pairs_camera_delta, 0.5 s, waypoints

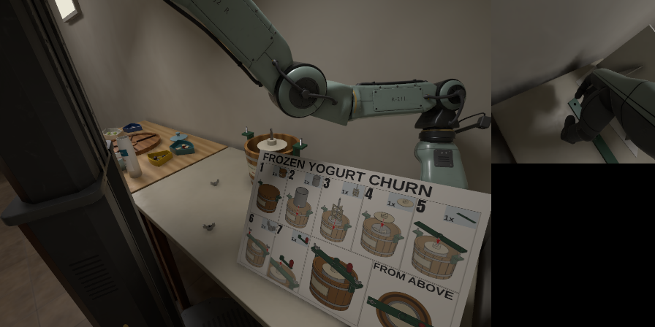R 463 107 568, 16 77 62, -27 64 -72, 28, tips 22 23 129, 22 89 131, 8 52 89, -13 49 80. Base. Camera 505, -10 -88 -46

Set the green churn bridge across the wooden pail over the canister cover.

position x=-139 y=+50 z=+80 rotation rx=-7.6 ry=+20.0 rz=+16.6 grip=+1 thumb thumb_x=+0 thumb_y=+0 thumb_z=+0 index index_x=+0 index_y=+0 index_z=+0 middle middle_x=+0 middle_y=+0 middle_z=+0 ring ring_x=+0 ring_y=+0 ring_z=+0 | base forward=+0 left=+0 turn_left=+0.0
